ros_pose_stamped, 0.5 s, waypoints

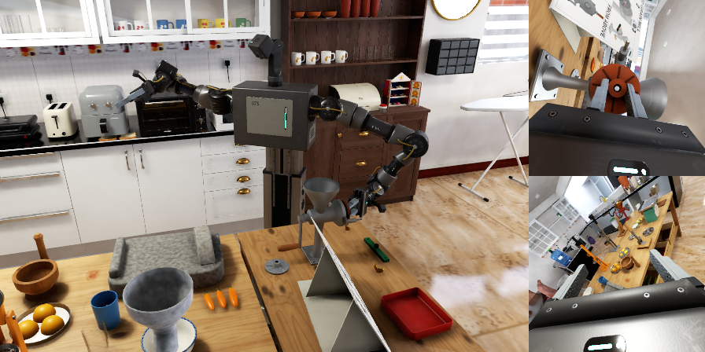R 408 -541 553, 95 -24 -21, -31 -86 -41, 110. L 378 405 179, 94 -35 0, 0 0 100, 30. Base. Camera 1742 551 926, -86 -31 -41, -33 94 -1
right_pose: {position: {x: 0.4076, y: -0.5412, z: 0.5531}, orientation: {x: -0.733, y: 0.262, z: -0.626, w: 0.057}}
right_gripper: {position: 0.1100}
left_pose: {position: {x: 0.3784, y: 0.4045, z: 0.1795}, orientation: {x: 0.581, y: 0.403, z: 0.403, w: 0.581}}
left_gripper: {position: 0.0296}
base: {forward: 0.0000, left: 0.0000, turn_left: 0.000}

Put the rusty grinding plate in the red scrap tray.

right_pose: {position: {x: 0.4069, y: -0.5406, z: 0.5536}, orientation: {x: -0.732, y: 0.262, z: -0.626, w: 0.057}}
left_pose: {position: {x: 0.3419, y: 0.5163, z: 0.1486}, orientation: {x: 0.690, y: 0.396, z: 0.396, w: 0.458}}
left_gripper: {position: 0.0000}
